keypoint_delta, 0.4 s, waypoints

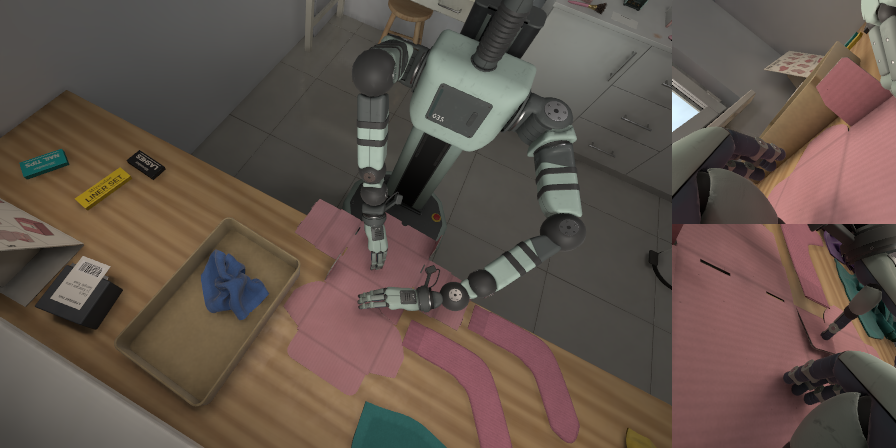R 218 909 376, 0 100 0, 23 0 -97, 81, tips 13 -10 103, 18 89 104, 3 89 106, -11 90 102. L 204 878 219, -53 85 -2, 85 53 1, 81, tips 12 11 103, 18 -88 105, 3 -89 105, -11 -90 103. Base. Camera 1664, 10 89 45, 99 -11 0

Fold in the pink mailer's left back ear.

R500506498500498507500504507t501500501i500501500m500505500r500500500 L507482496499500501499499500t503497501i500499500m501500501 B500500500
